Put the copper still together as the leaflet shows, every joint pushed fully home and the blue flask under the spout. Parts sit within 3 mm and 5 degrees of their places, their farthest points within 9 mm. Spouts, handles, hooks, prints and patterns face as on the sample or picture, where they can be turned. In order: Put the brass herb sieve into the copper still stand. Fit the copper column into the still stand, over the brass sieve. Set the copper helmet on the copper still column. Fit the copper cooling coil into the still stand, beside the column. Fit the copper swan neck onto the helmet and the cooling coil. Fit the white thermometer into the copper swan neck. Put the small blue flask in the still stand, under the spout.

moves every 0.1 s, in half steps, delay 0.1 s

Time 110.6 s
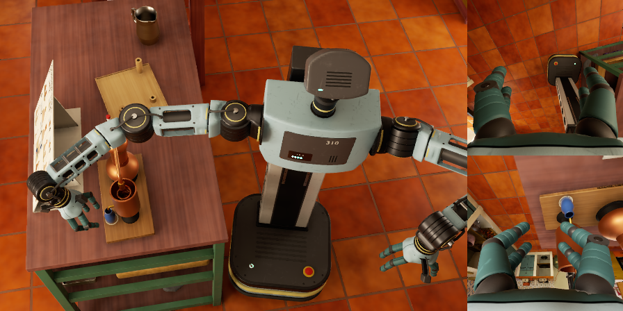C558 R404874425541591503492500600045t519470631i519531632m481530631r481469631e442813470 L626838377500600500400500510112t519566631i519434631m481434631r481566631e685796425

hold
hold
hold
hold
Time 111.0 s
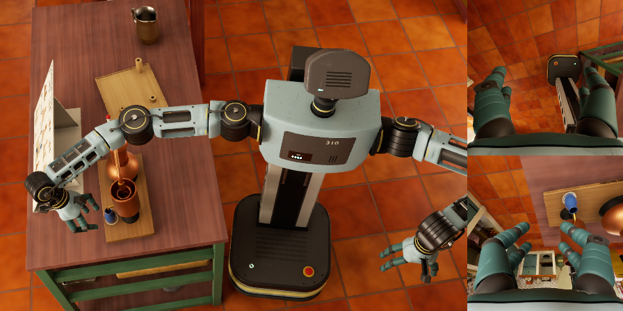C558 R405872423542591503494500600045t519470631i519531632m481530631r481469631e443813468 L626838377500600500400500510112t519566631i519434631m481434631r481566631e685796425

hold
hold
hold
hold
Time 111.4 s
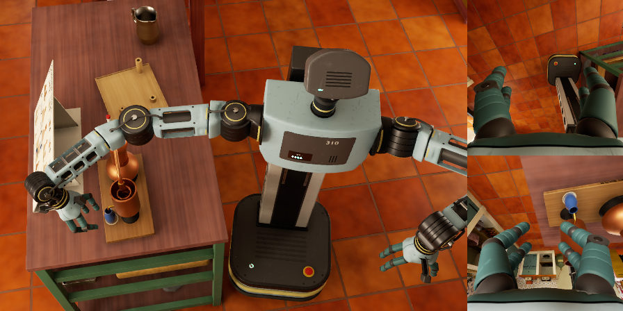C558 R405872423542591503494500600045t519470631i519531632m481530631r481469631e443813468 L626838377500600500400500509112t519566631i519434631m481434631r481566631e685796425

hold
hold
hold
hold
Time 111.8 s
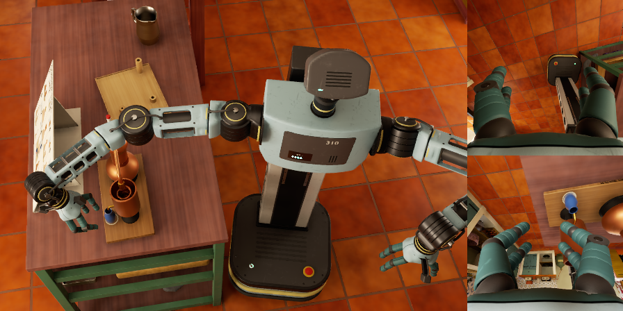C558 R405872423542591503494500600045t519470631i519531632m481530631r481469631e443813468 L626838377500600500400500509112t519566631i519434631m481434631r481566631e685796425

done
